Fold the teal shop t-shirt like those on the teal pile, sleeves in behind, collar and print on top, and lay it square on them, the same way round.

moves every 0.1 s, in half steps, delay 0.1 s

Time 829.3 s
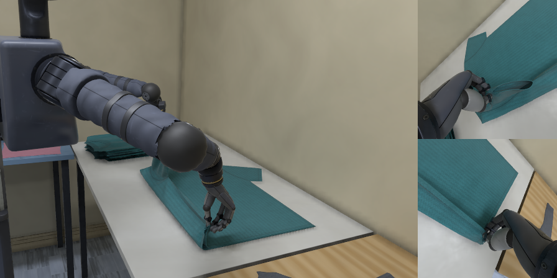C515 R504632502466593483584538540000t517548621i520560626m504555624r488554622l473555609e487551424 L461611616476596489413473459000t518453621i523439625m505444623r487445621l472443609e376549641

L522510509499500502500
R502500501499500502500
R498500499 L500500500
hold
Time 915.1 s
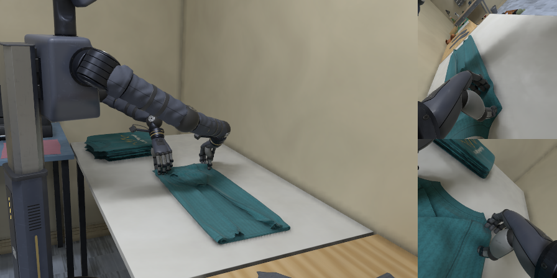C515 R503645666499600502460498592048t515516625i521577625m504579626r487576622l472578609e482573578 L452645643503600495460506592046t515482624i521422625m504421625r487425622l473423610e377574703

Rt501519497i500492499m500494499r500498500l500498500 L499508502t501485497i500508499m500505499r500502500l500502500
Rt501517496i500492498m500493499r500497500l500497500 Lt501488497i500508499m500506499r500503500l500504500
Rt501509498i500495499m500495500r500495500l500495500 Lt500497500i500505500m500504500r500504500l500505500
Rt500502500i500498500m500496500r500495500l500495500 L498508504t500503502i500502501r500504500l500504500
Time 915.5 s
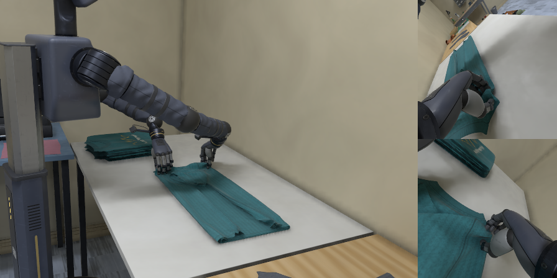C515 R504645665499600502460498592024t516532622i521568624m504573624r487572622l472574609e482573578 L452646643503600494461507592022t516465621i521430624m504427624r487428622l473426610e377574703

Rt499497502i500501501 Lt499505502m500502501r500504500l500504500
R498510499t499496502m500498501r500497500l500498500 L498510504t500504502r500503500
Rt499496502l500498500 Lt500504501r500503500l500503500
Rt499495501 Lt500504501r500501500l500501500
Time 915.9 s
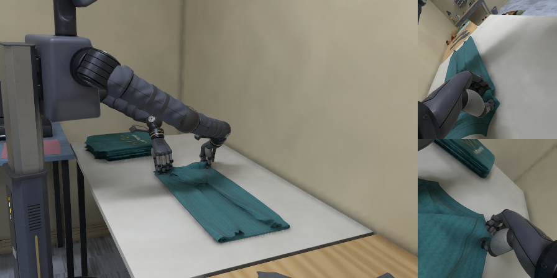C515 R503645666499600502460498592022t516532623i521568625m504570625r487566622l472568609e482573578 L452645643503600494461507592023t516468623i521431625m504429625r487434622l472432610e377575703

Rt499493501i500502500m500500501r500503500l500502500 Lt500506501i500499500m500500501r500498500l500498500
Rt499490502i500504501m500501501r500506500l500506500 Lt500509501i500497500m500499500r500494500l500494500
Rm500502500r500506500l500506500 Lt500509501r500494500l500494500
Rt500491501 Lt500510501m500498500
R502510496t500490501m500502500 L500510504t500510502i500497501
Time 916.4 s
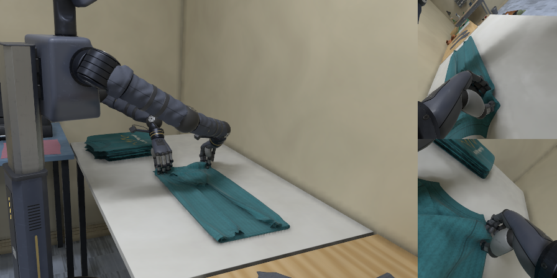C515 R503645666499600502460498592028t515528623i521571625m504570625r487571622l472573609e482573578 L452645643503600494460507592028t515472623i521430625m504429625r487429622l472427610e377574703

Rt500490502 Lt499510502
Rt500491502m500502501 Lt499510502i501497501
R502512496t500499500i500498499m500501500r500494500l500494500 Lt500501501i500501500r500505500l500505500
Rt500506499i500495499m500498500 Lt500494499i500504499m500502500
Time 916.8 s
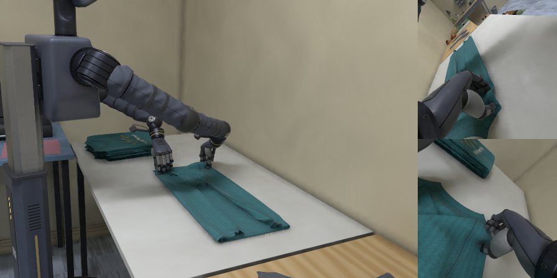C515 R503645666499600502460498592034t515523624i521572626m504572625r487572622l472574609e482573578 L452645643503600494460506592034t515476624i521428626m504428625r487428622l472426610e377574703

R502512496t501510498i500494499m500497499 L498510504t501488497i500507498m500503499r500504500
Rt501512498i500494499m500496499 Li500507499m500504500r500502500l500502500
R500510500t501517496i500492498m500494499r500499500l500499500 Lt501487496i500508498m500504499r500502500
Rr500498500l500498500 Lt501490498i500508499m500504500l500502500
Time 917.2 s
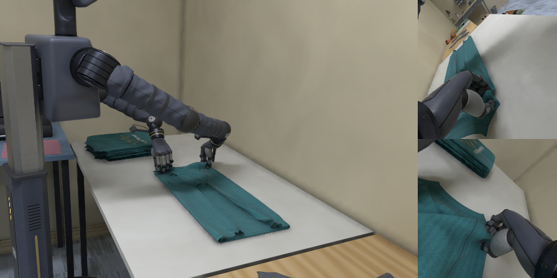C515 R503645666499600502460498592023t516530623i521566624m504571625r487566622l472568609e482573578 L452646643503600494461506592021t516467622i521433624m504430624r487433622l472431610e377574703

Rt501512496i500493498m500494499r500497500l500497500 Lt501489497i500509498m500505499r500502500l500503500
Rt501507498i500495499r500497500l500497500 L498508504t501492498r500503500
Rt501508497i499494499m500495499 L498510504t501491497i499509498m500505499r500503500l500503499
R501508498t500508498r500498500l501498500 Lt501494498i499507498r500503500
